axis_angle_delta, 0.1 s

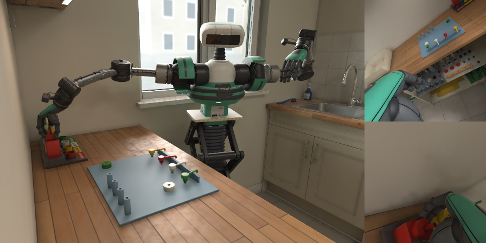R 247 -806 128, 0 -1 -100, -49 -87 1, 37, tips 15 21 124, 24 73 126, 6 72 125, -10 42 57, -22 42 51. L 300 235 337, 0 0 -100, -46 89 0, 96, tips 15 12 123, 21 -106 124, 4 -106 125, -13 -107 122, -28 -104 102. Base. Camera 1295 -510 438, -94 23 -26, 23 97 0

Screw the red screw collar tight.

right position: -0.2 0.1 0.1; rotation: 0.00 0.00 1.00 26.0; gripper: 4.3; thumb: 0.0 -0.3 0.0; index: 0.0 0.3 0.0; middle: 0.0 0.3 0.0; ring: 0.0 -0.1 0.4; little: 0.1 -0.2 0.5
left position: -0.1 0.1 0.0; rotation: -0.28 -0.96 0.07 0.1
base: 0.0 0.0 0.0
